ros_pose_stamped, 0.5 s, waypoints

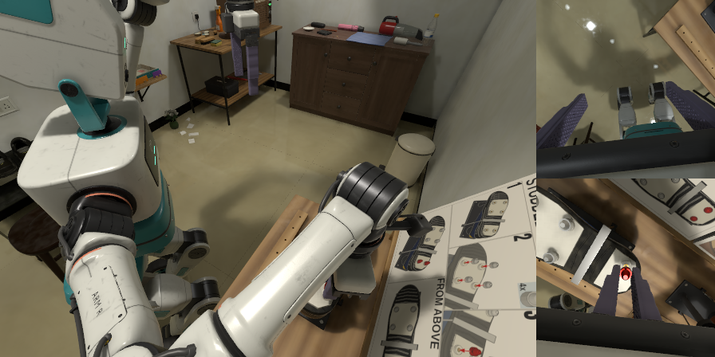R 425 -442 194, 0 1 -100, -45 -89 0, 18. L 433 81 387, 0 0 -100, 0 -100 0, 128. Base. Camera 251 -575 660, 25 67 -70, 93 -36 0
right_pose: {position: {x: 0.4252, y: -0.4415, z: 0.1942}, orientation: {x: -0.972, y: 0.233, z: 0.003, w: 0.003}}
right_gripper: {position: 0.0182}
left_pose: {position: {x: 0.4328, y: 0.0806, z: 0.3866}, orientation: {x: 1.000, y: 0.001, z: 0.000, w: 0.001}}
left_gripper: {position: 0.1280}
base: {forward: 0.0000, left: 0.0000, turn_left: 0.000}

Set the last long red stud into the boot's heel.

right_pose: {position: {x: 0.4255, y: -0.4414, z: 0.1810}, orientation: {x: -0.972, y: 0.233, z: 0.003, w: 0.003}}
right_gripper: {position: 0.0103}
